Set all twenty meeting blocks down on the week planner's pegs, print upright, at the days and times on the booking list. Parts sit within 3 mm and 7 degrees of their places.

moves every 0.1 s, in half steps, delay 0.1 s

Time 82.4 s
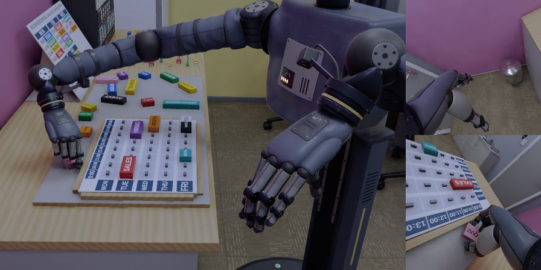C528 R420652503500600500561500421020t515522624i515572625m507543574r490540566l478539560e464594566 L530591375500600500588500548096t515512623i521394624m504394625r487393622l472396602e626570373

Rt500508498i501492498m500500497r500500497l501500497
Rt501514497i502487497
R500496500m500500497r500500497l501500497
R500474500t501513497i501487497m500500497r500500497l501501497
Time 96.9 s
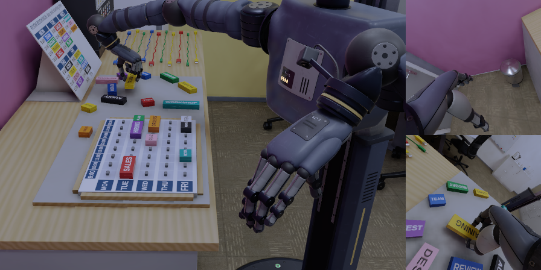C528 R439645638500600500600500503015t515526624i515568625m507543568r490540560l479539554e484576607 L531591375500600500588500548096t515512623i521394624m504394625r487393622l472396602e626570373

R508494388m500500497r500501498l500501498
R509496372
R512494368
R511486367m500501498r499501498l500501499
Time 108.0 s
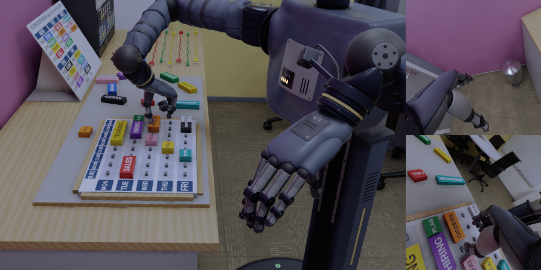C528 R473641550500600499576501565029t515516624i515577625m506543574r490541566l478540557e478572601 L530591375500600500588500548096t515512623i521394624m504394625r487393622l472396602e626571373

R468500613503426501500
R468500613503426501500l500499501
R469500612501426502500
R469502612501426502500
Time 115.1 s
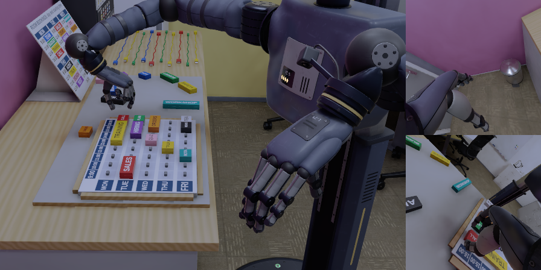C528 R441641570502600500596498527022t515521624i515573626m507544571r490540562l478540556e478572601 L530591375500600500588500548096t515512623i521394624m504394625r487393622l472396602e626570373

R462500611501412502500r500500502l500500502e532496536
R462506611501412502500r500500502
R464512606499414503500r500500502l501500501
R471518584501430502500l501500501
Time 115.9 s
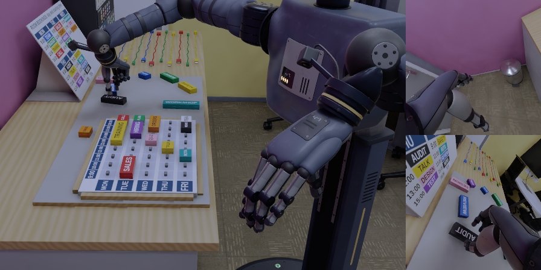C528 R429645608500600500525500597022t515521624i515573626m507544574r490540566l479539559e492572614 L531591376500600500588500548096t515512623i521394624m504394625r487393622l472396602e626571373

hold
R500516500t500496500i500504500
R500530500
R500532500
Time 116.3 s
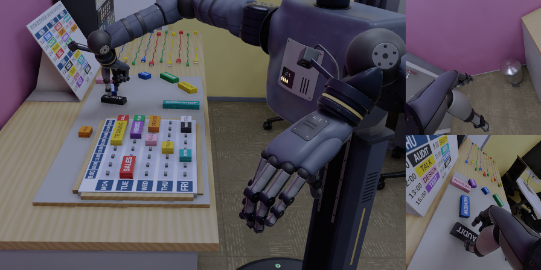C528 R428647608500600500524500597024t515520624i515574626m507544574r490540566l479539559e492573614 L531591375500600500588500548096t515512623i521394624m504394625r487393622l472396602e626571373

R500526500
hold
R500504500
R500500500
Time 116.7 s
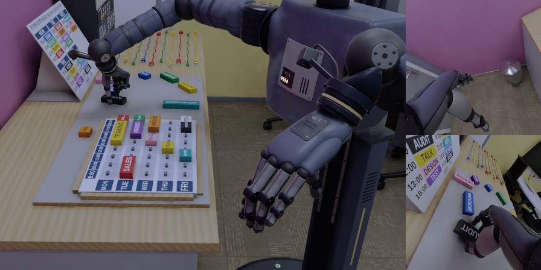C528 R428652608500600500524500597028t515517624i515577626m507544574r490540566l479539559e490573613 L530591375500600500588500548096t515512623i521394624m504394625r487393622l472396602e626571373

hold
Rt500505500i500495500
Rt500512500i500487500
Rt500505500i500495499
Ri500497499
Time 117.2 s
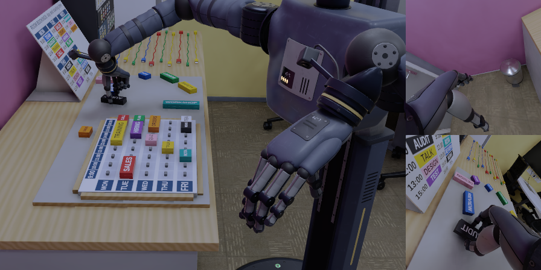C528 R428652608500600500524500597017t515524624i515569626m507544574r490540566l479539559e490573613 L530591375500600500588500548096t515512623i521394624m504394625r487393622l472396602e626571373

Rt501502499i501494499
Rt501508498i502489498m500500498r500500498l500500498
Rt501514497i502485496m500500497r500500497
Rm500500497r500500497l501500497
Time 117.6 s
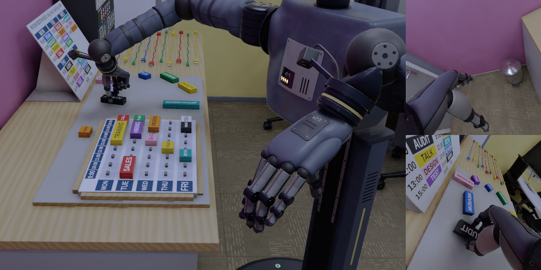C528 R428652608500600500524500597016t515524624i516567625m507544572r490540565l479539558e490573613 L530591375500600500588500548096t515512623i521394624m504394625r487393622l472396602e626571373

R500496500t501514497m500500497r500500497
R500476500i502487497m500500497r500500497l501501498
R503456496m500500497r500500497l500500498
R511462481500506500500m500500497r500500497l500500498
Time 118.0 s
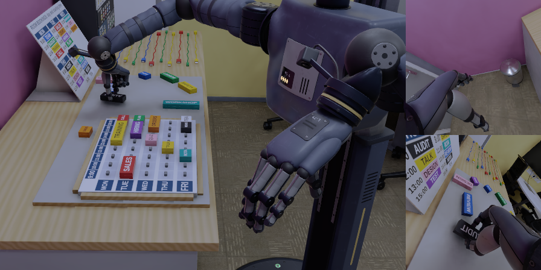C528 R428649608500600500524500597016t515524624i515566625m507544568r490540561l479540555e491573613 L530591375500600500588500548096t515512623i521394624m504394625r487393622l472396602e626571373

R521476458500514500500
R535478424500524500500m500500497r500501497l500501498
R549476397500534500500
R557480386499538498500e464490469 Le500502500
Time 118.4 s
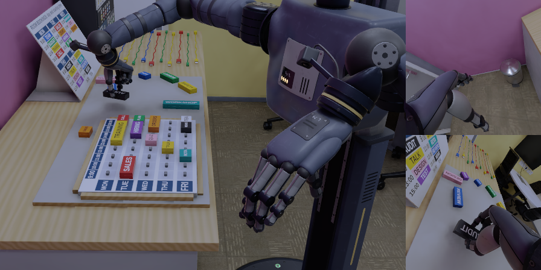C528 R434642595499600500538500593016t515524624i516566625m507544565r490541558l478540553e490572613 L530591376500600500588500548096t515512623i521394624m504394625r487393622l472396602e626571373

R557488383499538498500m500501498r500501499l500501499
R556494384499540498500
R557500383499540498500
R557500383499538498500r500501499
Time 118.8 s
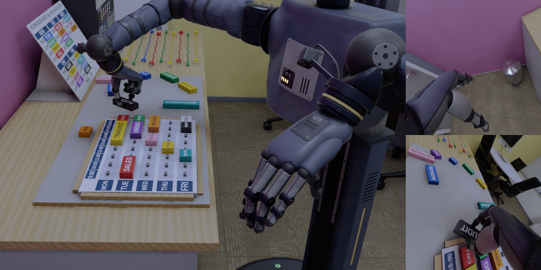C528 R446640570499600500563500578016t515524624i516566625m507545563r490542557l478542551e482571606 L531591375500600500588500548096t515512623i521394624m504394625r487393622l472396602e626571373

R557500383499538498500e459500449
R557500383499540498500e459498447
R557500383497540499500e461502446
R557502383497538499500e465504444
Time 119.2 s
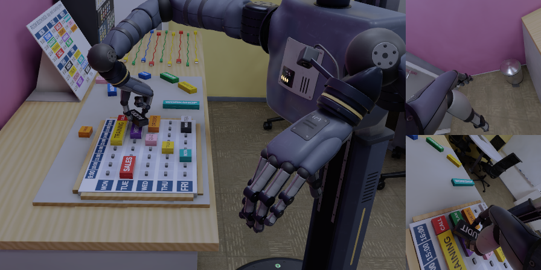C528 R458640544499600501583500556016t515524624i516566625m507545563r490542556l478542551e473571595 L530591375500600500588500548096t515512623i521394624m504394625r487393622l472396602e626570373

R557502383497538499500e467504440
R559500382497540499500e470504437
R559500382499540498500e473506433
R557504383497540499500e476512431
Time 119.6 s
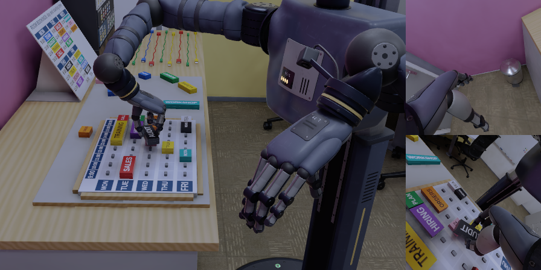C528 R471640518499600501595501530016t515524624i516566625m507545563r490542556l478542551e466572581 L530591375500600500588500548096t515512623i521394624m504394625r487393622l472396602e626571373

R555508387497538499500e480510434
R546510409496532497500 Le503496501
R530510435497522499500
R517506467497512499500
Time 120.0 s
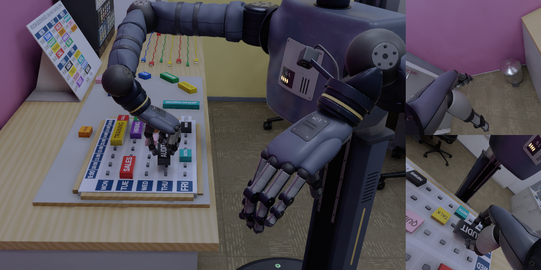C528 R481641497500600501600500506016t515524624i516566625m507545563r490542556l478542551e461573567 L530591375500600500588500548096t515512623i521394624m504394625r487393622l472396602e626571373

R506502490
hold
hold
R499508498498502501500
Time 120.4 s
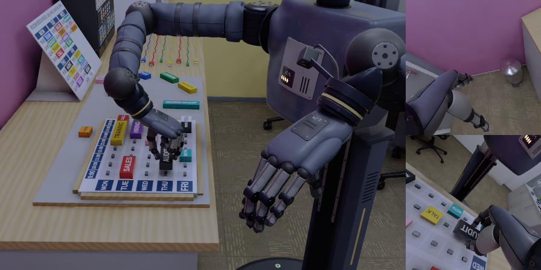C528 R482642494500600500600500502016t515524624i516566625m507545563r490542556l478542551e460574564 L530591375500600500588500548096t515512623i521394624m504394625r487393622l472396602e626570373

R500516496
R501522497500502500500
R500524500
R498522501
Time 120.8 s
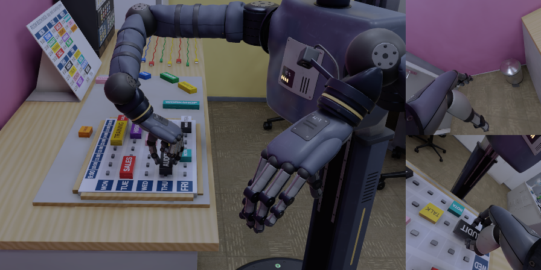C528 R482646493500600500600500501016t515524624i516566625m507545563r490542556l478542551e460575564 L531591375500600500588500548096t515512623i521394624m504394625r487393622l472396602e626570373

R500516500
R500508500
hold
hold
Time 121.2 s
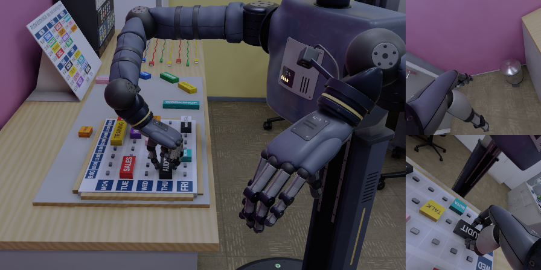C528 R482649493500600500600500501016t515524624i516566625m507545563r490542556l478542551e460577563 L531591375500600500588500548096t515512623i521394624m504394625r487393622l472396602e626570373

R500502500t501507499i501493498
Rt501500500i500499500
Rt500498500i500501500
R500500500t500497500i500503500
R500492500t500497500i500504500
R500484500t500494500i500509500m500499503r500499502l500499501
R501474502t500496500i500507500m500499507r500497503l500498504
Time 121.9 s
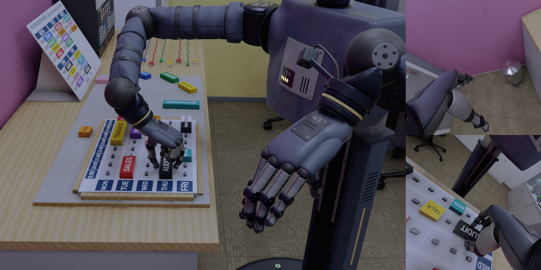C528 R482648493500600500600500501022t515521624i515571625m507545563r490542556l478542551e460577563 L530591375500600500588500548096t515512623i521394624m504394625r487393622l472396602e626570373

R500470504500502500500t500497500m500498507r500499506l500499503
R501474520500508500500m499500506r500499504l501499506
R502482544500518500500m499500505
R500490580500534500500r500500502
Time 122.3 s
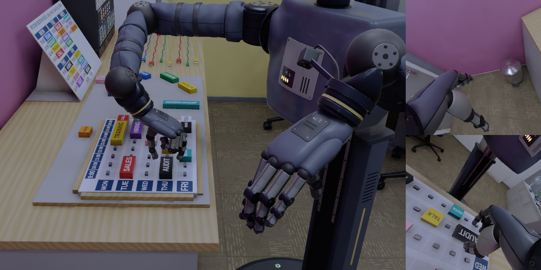C528 R482642496500600500600500497028t515517624i515577625m506543571r490540562l478539557e461574567 L531591375500600500588500548096t515512623i521394624m504394625r487393622l472396602e626570373

R502494614500546500500r500500502
R505496625500552500500r500500502l500500501
R505498625502552499500r500500502
R504500623502552499500
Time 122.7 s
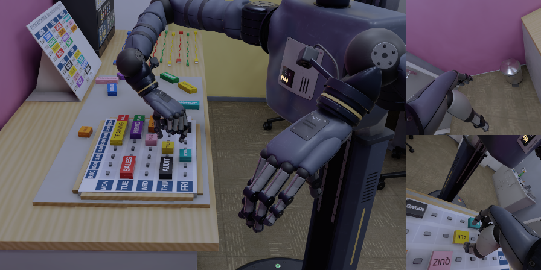C528 R483641521499600500593500462028t515517624i515577625m506543574r490540564l479539559e474573596 L530591376500600500588500548096t515512623i521394624m504394625r487393622l472396602e626570373

R503500622499552498500r500500502
R504500623500552500500
R504500623502552499500e653496577
R503500624502552499500e651502554
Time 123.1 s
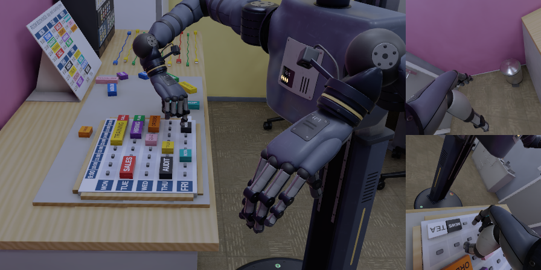C528 R485641548499600500570500429028t515517624i515577625m506543574r490540566l479539559e504572622 L531591375500600500588500548096t515512623i521394624m504394625r487393622l472396602e626570373

R502500623502550499500e642500538
R504502623502550499500e632496521
R504502623500552500500e621496508
R504506623500552500500e603498499
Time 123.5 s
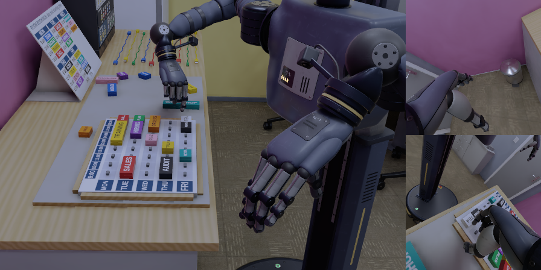C528 R486641575500600499537500407028t515517624i515577625m506543574r490540566l479539559e537572631 L531591375500600500588500548096t515512623i521394624m504394625r487393622l472396602e626570373

R504514619502550499500e580500493
R501520596502540499500e553502493
R500520565502528499500e531506495
R499514534503514501500e513500498
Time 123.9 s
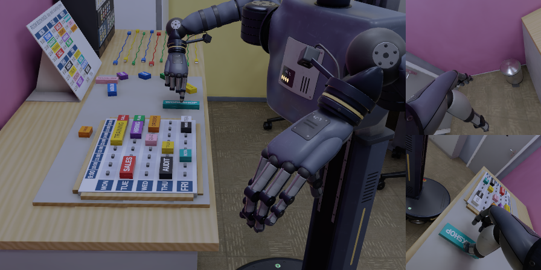C528 R487644599500600499504499400028t515517624i515577625m506543574r490540566l479539559e555572630 L531591375500600500588500548096t515512623i521394624m504394625r487393622l472396602e626570373

Re506500499
hold
hold
hold
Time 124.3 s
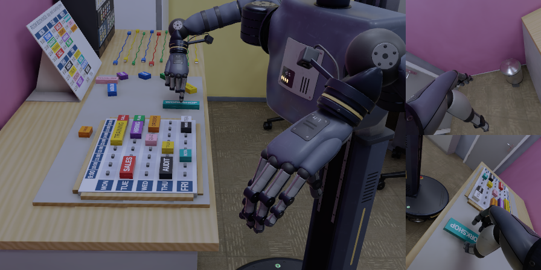C528 R487645601500600500500500400028t515517624i515577625m506543574r490540566l479539559e557573629 L531591375500600500588500548096t515512623i521394624m504394625r487393622l472396602e626570373

hold
R500516500
R499530498
R497532499
R498526501
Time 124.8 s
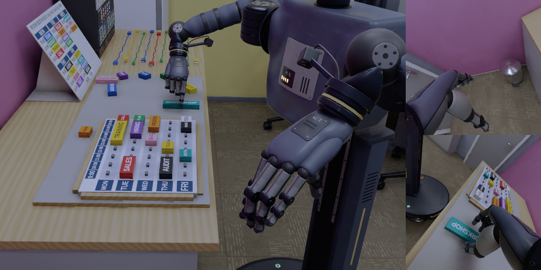C528 R487649601500600500500500400028t515517624i515577625m506543574r490540566l479539559e556573629 L531591375500600500588500548096t515512623i521394624m504394625r487393622l472396602e626570373

R501514502
hold
hold
hold
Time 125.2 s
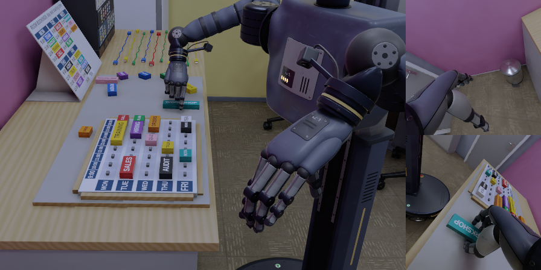C528 R487652601500600500500500400028t515517624i515577625m506543574r490540566l479539559e555574630 L530591375500600500588500548096t515512623i521394624m504394625r487393622l472396602e626570373

Rt500504500i500496500
Rt500512500i500488500
hold
Rt500503500i500497500r500500499
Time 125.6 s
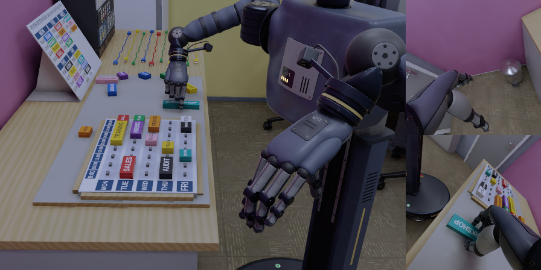C528 R487652601500600500500500400018t515524624i515570626m506543574r490540566l479539559e555574630 L530591375500600500588500548096t515512623i521394624m504394625r487393622l472396602e626570373

Rt500505499i500495498m500500498r500501498l500500498
Rt501510497i501489496m500500497r500500497
R500496500t501512497i501488497m500500497r500500497l501500497
R500476500t501514497i502487497m500500497r500500497
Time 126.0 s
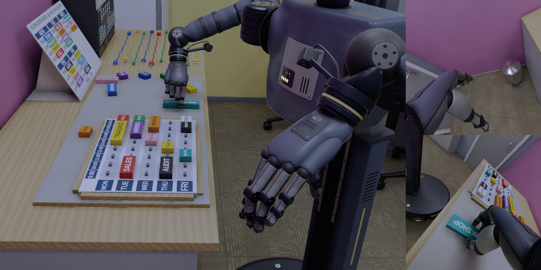C528 R487652601500600500500500400015t515525624i515568625m506543571r491540564l478539558e555574630 L530591375500600500588500548096t515512623i521394624m504394625r487393622l472396602e626570373

R500454496500498500500m500500497r500500497l501501498e511488499
R498454479500490500500m500500497r500500497l500500498e500494500
R493464454500478500500m500500497l500500498
R484472420499462498500m500500497r499500497l500500498
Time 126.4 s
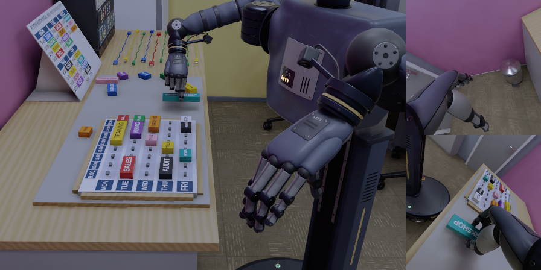C528 R486644598499600500506500400015t515526624i516568625m506543568r491540560l479540555e556572629 L531591375500600500588500548096t515512623i521394624m504394625r487393622l472396602e626570373

R480480394499448498500e409500506
R480490380500440500500m500501497r500501498l500501498e386506500
R480496378500440500500e368504488
R480498378500440500500e354504473
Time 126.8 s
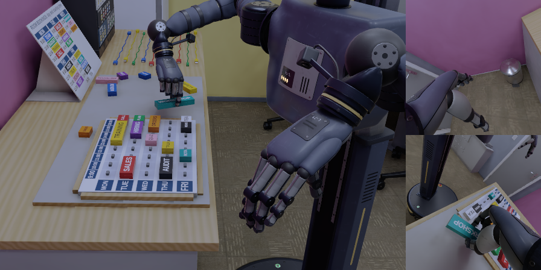C528 R482640575500600500545500411015t515526624i516568625m506544564r490540558l479541552e538572631 L530591375500600500588500548096t515512623i521394624m504394625r487393622l472396602e626570373

R479498378498440501500m500501499r499501499l500501499e350504457
R479500378498440501500
R479500378500440500500
R480500378500442500500r500502499
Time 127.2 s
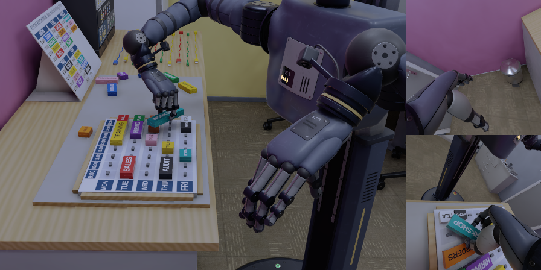C528 R477640548500600500580500440016t515526624i516568625m506545563r490541557l478542551e504572622 L530591376500600500588500548096t515512623i521394624m504394625r487393622l472396602e626570373

R480500378498442501500
R480502378497440499500
R480506382500442500500e402502355
R485508404500454500500e433500377
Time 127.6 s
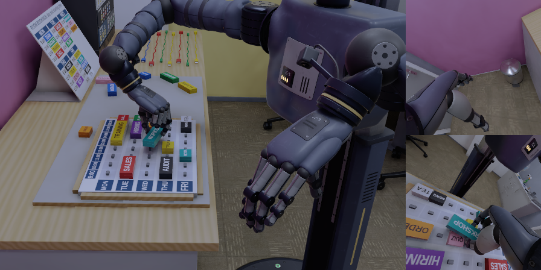C528 R472641521500600500598500482016t515526624i516568625m506545563r490543556l478542551e474573596 L530591375500600500588500548096t515512623i521394624m504394625r487393622l472396602e626570373

R491508433498468501500e462500416
R497506468498482501500
hold
hold
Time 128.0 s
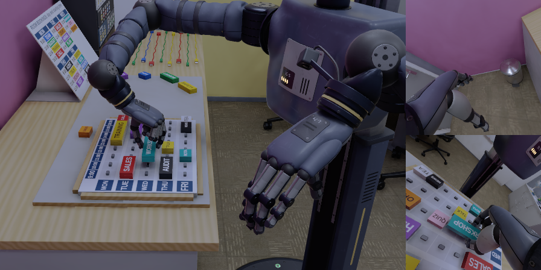C528 R470642508500600500600500503016t515526624i516568625m506545563r490543556l478542551e464573576 L531591375500600500588500548096t515512623i521394624m504394625r487393622l472396602e626571373

hold
R498506501500502500500
R497514499
R498520501500502500500
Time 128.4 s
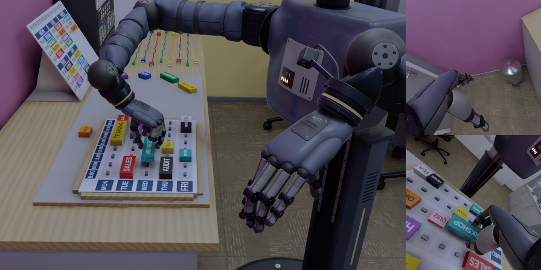C528 R469643509500600500600500502016t515526624i516568625m506545563r490543556l478542551e464573576 L531591375500600500588500548096t515512623i521394624m504394625r487393622l472396602e626571373

R498524501
R500522500
R500516500
R501510502
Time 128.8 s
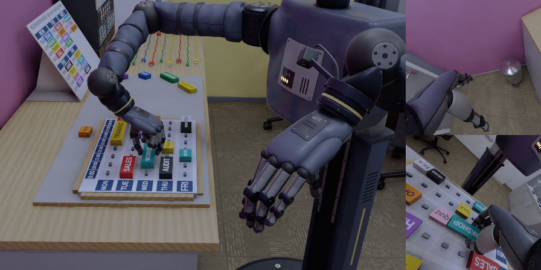C528 R469648509500600500600500501016t515526624i516568625m506545563r490543556l478542551e464575576 L530591375500600500588500548096t515512623i521394624m504394625r487393622l472396602e626571373

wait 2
R500502500t502510498i501490498
Rt500503499i500497499
Rt500499500i500501500
R501500502t500498500i500502500
R500492500t500497500i500503500
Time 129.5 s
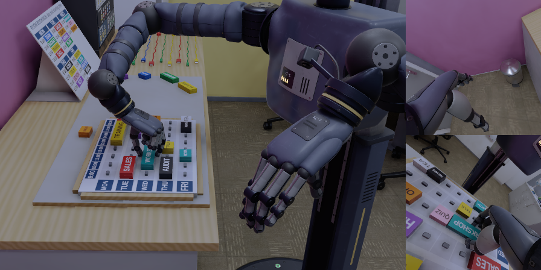C528 R469649509500600500600500501018t515524624i515569625m506545563r490543556l478542551e464576575 L531591375500600500588500548096t515512623i521394624m504394625r487393622l472396602e626571373

R500484500t500496500i500504500
R500474500t500493500i500506500m500499505r500498504l501498502
R500468504m500498507r500499503l501497503
R496474522500496500500m500498508r500498506l500498505
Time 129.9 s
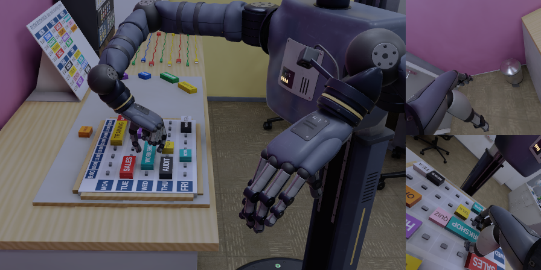C528 R469645509500600500600500501026t515519624i515575625m506544566r490542558l479540552e464575576 L531591375500600500588500548096t515512623i521394624m504394625r487393622l472396602e626571373

R493482548500492500500m500500506r500500504
R486488588500488500500r500500504l500500502
R482494619500482500500m500501502r500500502l501500502
R482498632500480500500r500500502
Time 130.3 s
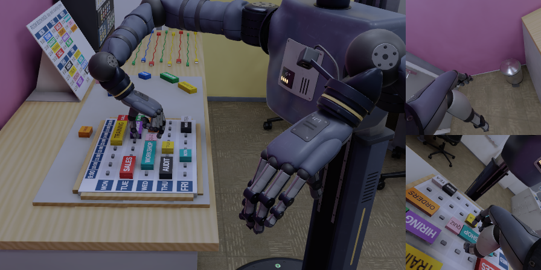C528 R467641523500600500600500509029t515516624i515576625m506544573r490541563l478539557e468573585 L530591375500600500588500548096t515512623i521394624m504394625r487393622l472396602e626571373

R481500635502478499500m500500501r500500502l501500502e551492578
R480500633502478499500e554492571
R479500632503480501500r500499501l500500501e559498567
R478500634503480501500r500499501l500500501e560502561
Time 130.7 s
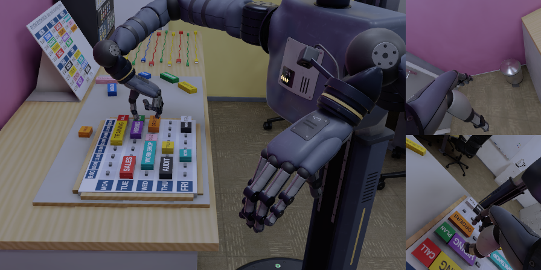C528 R463641553500600499597500524029t515516624i515576625m506544574r490541565l479539559e480571603 L530591375500600500588500548096t515512623i521394624m504394625r487393622l472396602e626570373

R479500636502478499500e559502555
R479500636502478499500
R480500633503480501500
R480500633503480501500
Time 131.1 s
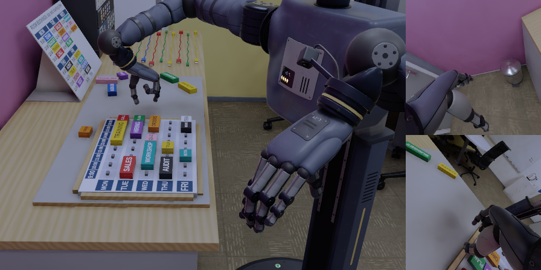C528 R460641583500600499592500539029t515516624i515576625m506544574r490540566l479539560e493572615 L531591375500600500588500548096t515512623i521394624m504394625r487393622l472396602e626570373

R478500634503478501500
R478500634503478501500
R478502634503478501500i499501500
R478500634501478502500
